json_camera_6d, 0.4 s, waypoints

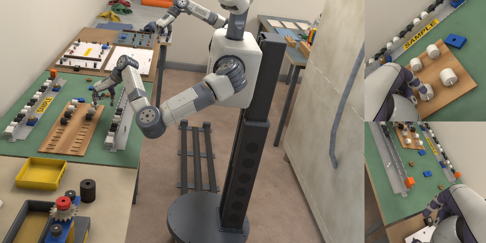R -105 -437 1989, -12 87 48, -77 23 -60, 25, tips 15 19 124, 15 75 125, 6 43 74, -10 40 66, -21 39 59. L -353 -83 1641, -11 87 48, 99 10 5, 39, tips 18 -7 125, 15 -79 126, 6 -44 74, -10 -40 66, -21 -39 60. Base. Camera 813, 12 -87 -48
{"right": {"position": [-0.105, -0.437, 1.989], "rotation": [0.629, 0.442, -0.639, -0.768, 0.225, -0.600], "gripper": 0.025, "thumb": [0.015, 0.019, 0.124], "index": [0.015, 0.075, 0.125], "middle": [0.006, 0.043, 0.074], "ring": [-0.010, 0.040, 0.066], "little": [-0.021, 0.039, 0.059]}, "left": {"position": [-0.353, -0.083, 1.641], "rotation": [0.003, -0.482, 0.876, 0.994, 0.100, 0.051], "gripper": 0.039, "thumb": [0.018, -0.007, 0.125], "index": [0.015, -0.079, 0.126], "middle": [0.006, -0.044, 0.074], "ring": [-0.010, -0.040, 0.066], "little": [-0.021, -0.039, 0.060]}, "base": [0.000, 0.000, 0.000]}

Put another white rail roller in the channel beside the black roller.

{"right": {"position": [-0.106, -0.437, 1.989], "rotation": [0.629, 0.442, -0.639, -0.768, 0.226, -0.600], "gripper": 0.025, "thumb": [0.014, 0.020, 0.125], "index": [0.015, 0.075, 0.125], "middle": [0.006, 0.044, 0.074], "ring": [-0.010, 0.041, 0.066], "little": [-0.021, 0.039, 0.059]}, "left": {"position": [-0.399, -0.075, 1.631], "rotation": [0.004, -0.483, 0.875, 0.993, 0.105, 0.054], "gripper": 0.033, "thumb": [0.015, -0.014, 0.124], "index": [0.015, -0.079, 0.126], "middle": [0.006, -0.044, 0.074], "ring": [-0.010, -0.040, 0.066], "little": [-0.021, -0.039, 0.060]}, "base": [0.000, 0.000, 0.000]}
